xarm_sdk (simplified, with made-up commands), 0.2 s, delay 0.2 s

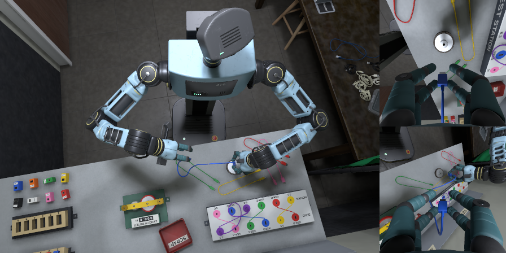R 383 -104 375, 7 62 -78, 18 76 62, 23, tips 19 -20 131, 19 20 131, -19 15 131, -19 -15 131. L 403 132 174, 0 -23 -97, 100 0 0, 23, tips 19 19 131, 19 -20 131, -19 -15 131, -19 15 131. Base. Camera 491 -91 1209, -25 1 -97, 2 100 0
right.set_servo_cartesian([383.5, -104.5, 375.3, 141.7, -3.2, 169.3])
right.set_gripper_position(179)
right.move_thumb(18.6, -20.1, 131.2)
right.move_index(18.6, 19.6, 131.3)
right.move_middle(-18.6, 15.0, 130.9)
right.move_ring(-18.6, -15.5, 131.1)
left.set_servo_cartesian([403.5, 132.0, 174.2, 179.8, 13.3, 90.2])
left.set_gripper_position(176)
left.move_thumb(18.6, 19.4, 130.8)
left.move_index(18.6, -19.9, 130.8)
left.move_middle(-18.6, -15.3, 131.0)
left.move_ring(-18.6, 15.4, 131.3)
base.move(0.0, 0.0, 0.0)

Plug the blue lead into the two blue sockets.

right.set_servo_cartesian([385.1, -117.1, 300.6, 154.1, 12.6, 197.1])
right.set_gripper_position(176)
right.move_thumb(18.6, -19.9, 131.2)
right.move_index(18.6, 20.0, 131.5)
right.move_middle(-18.6, -3.1, 122.9)
right.move_ring(-18.6, 3.9, 123.0)
left.set_servo_cartesian([403.5, 135.1, 175.1, 180.3, 13.2, 90.4])
left.set_gripper_position(175)
left.move_thumb(18.6, 19.5, 130.7)
left.move_index(18.6, -20.0, 130.8)
left.move_middle(-18.6, 2.8, 123.2)
left.move_ring(-18.6, -2.9, 123.4)
base.move(0.1, 0.0, 0.0)
